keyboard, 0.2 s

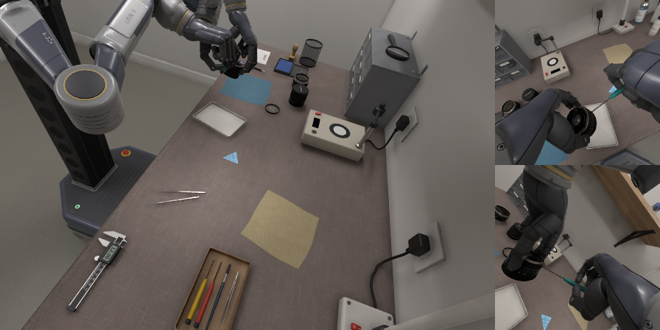R 6 374 639, 41 88 -23, 91 -42 2, 0, tips 18 36 107, 20 54 108, 7 46 63, -10 43 56, -22 42 51. L 19 409 743, -33 91 -26, -92 -24 30, 55, tips 15 -14 124, 23 -83 125, 5 -84 125, -10 -43 55, -22 -42 51. Camera 596, 12 75 65, 99 -16 0

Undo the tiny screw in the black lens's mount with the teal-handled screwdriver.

R> f1 L> x15
